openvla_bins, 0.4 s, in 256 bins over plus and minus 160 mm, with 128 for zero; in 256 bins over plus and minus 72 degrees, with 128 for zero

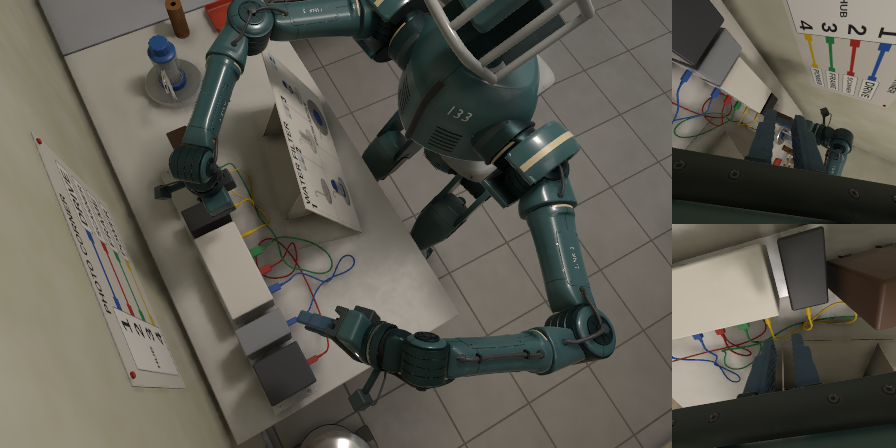R -241 -43 1007, 4 29 96, -48 -83 27, 19. L -44 162 773, -81 -13 58, -42 -57 -71, 19. Base. Camera 1134, 7 -34 -94

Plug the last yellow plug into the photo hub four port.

112 128 95 128 128 128 43 128 128 128 128 128 128 43 128 128 128
